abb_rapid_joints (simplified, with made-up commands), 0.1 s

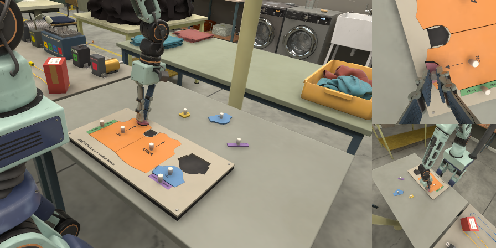R joints -14 46 -11 112 22 32 73, 437 50 37, -14 5 -99, -99 -6 13, 12. Torso joints 388. Base. Camera -113 -548 498, 68 51 -52, 63 -77 7
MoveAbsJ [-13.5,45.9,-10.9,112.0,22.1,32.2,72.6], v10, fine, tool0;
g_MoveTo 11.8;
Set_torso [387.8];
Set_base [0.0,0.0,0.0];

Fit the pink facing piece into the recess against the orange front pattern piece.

MoveAbsJ [-14.2,45.8,-11.3,112.3,21.9,31.6,73.0], v30, fine, tool0;
g_MoveTo 0.0;
Set_base [0.0,0.2,0.0];
